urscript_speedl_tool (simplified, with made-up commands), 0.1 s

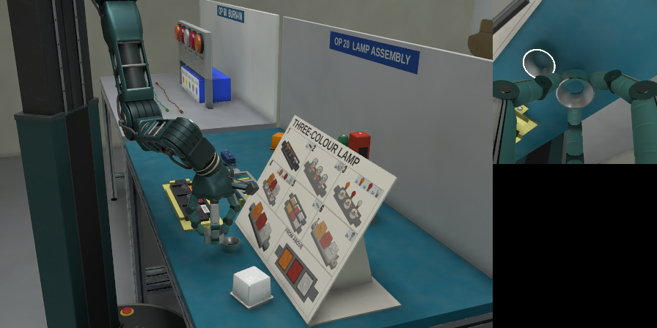R -68 545 1034, 0 100 0, -80 0 -60, 38, tips 0 -27 152, 24 14 152, -24 14 151. Base. Camera 608, 0 35 94, 100 -1 0

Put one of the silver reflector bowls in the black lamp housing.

speedl(in_tool([-0.253, -0.107, -0.028, 0.00, -0.05, -0.19]), a=5)
rq_move(215)
set_thumb([0.000, 0.000, 0.000])
set_index([0.000, 0.000, 0.000])
set_middle([0.000, 0.010, 0.000])
set_base([0.000, 0.000, 0.00])
